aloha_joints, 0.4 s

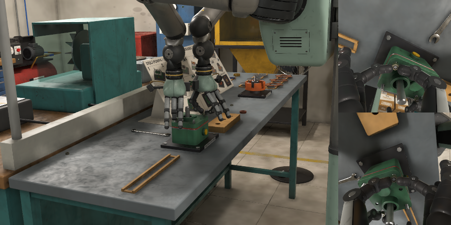R joints 93 26 -112 121 -71 -8 19, 395 -98 98, 0 -1 -100, -96 27 -1, 7, tips 0 -14 129, 23 89 139, 0 11 130, -23 89 139. L joints 101 6 -120 100 -60 5 -66, 466 1 97, 1 0 -100, 36 -93 0, 7, tips 0 14 129, 23 -87 141, 0 -11 130, -23 -91 139. Torso joints 834. Base. Camera -183 1358 511, 43 -87 -25, -90 -44 -4
[1.758, 0.103, -2.101, 1.739, -1.040, 0.087, -1.160, 0.06, 0.000, 0.014, 0.129, 0.023, -0.087, 0.141, 0.000, -0.011, 0.130, -0.023, -0.091, 0.139, 1.631, 0.447, -1.958, 2.107, -1.238, -0.141, 0.331, 0.06, 0.000, -0.014, 0.129, 0.023, 0.089, 0.139, 0.000, 0.011, 0.130, -0.023, 0.089, 0.139, 0.834, 0.000, 0.000, 0.000]

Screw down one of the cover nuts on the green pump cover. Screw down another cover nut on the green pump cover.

[1.700, 0.132, -2.029, 1.731, -1.118, 0.040, -0.708, 0.10, 0.000, 0.017, 0.129, 0.023, -0.087, 0.141, 0.000, -0.014, 0.130, -0.023, -0.091, 0.138, 1.650, 0.443, -1.986, 2.114, -1.211, -0.142, -0.154, 0.10, 0.000, -0.017, 0.129, 0.023, 0.091, 0.138, 0.000, 0.014, 0.130, -0.023, 0.092, 0.137, 0.834, 0.000, 0.000, 0.000]
